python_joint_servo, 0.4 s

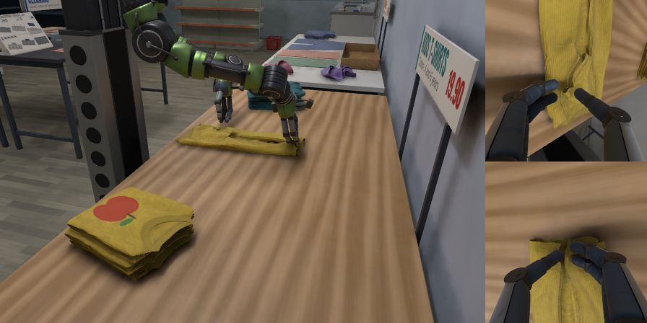R joints -14 14 65 51 -61 79, 578 -7 46, 26 15 -95, 2 -99 -15, 12, tips 0 -14 143, 12 14 145, -12 15 145. L joints 13 -23 93 73 -94 58, 293 79 55, 13 -57 -81, -8 -82 57, 24, tips 0 21 145, 12 -20 146, -12 -20 146. Torso joints 768. Base. Camera 735 -1097 504, -26 85 -45, 95 30 0
right.servo_j([-0.245, 0.239, 1.130, 0.894, -1.067, 1.384])
right.gripper.move(0.012)
right.move_thumb(0.000, -0.014, 0.143)
right.move_index(0.012, 0.014, 0.145)
right.move_middle(-0.012, 0.015, 0.145)
left.servo_j([0.231, -0.409, 1.621, 1.267, -1.645, 1.013])
left.gripper.move(0.024)
left.move_thumb(0.000, 0.021, 0.145)
left.move_index(0.012, -0.020, 0.146)
left.move_middle(-0.012, -0.020, 0.146)
torso.move(0.768)
base.move(0.000, 0.000, 0.000)

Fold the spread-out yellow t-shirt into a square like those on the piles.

right.servo_j([-0.190, 0.225, 1.264, 0.886, -1.276, 1.355])
right.gripper.move(0.024)
right.move_thumb(0.000, -0.021, 0.146)
right.move_index(0.012, 0.020, 0.147)
right.move_middle(-0.012, 0.020, 0.147)
left.servo_j([0.062, -0.461, 1.932, 1.097, -1.532, 1.197])
left.move_thumb(0.000, 0.022, 0.145)
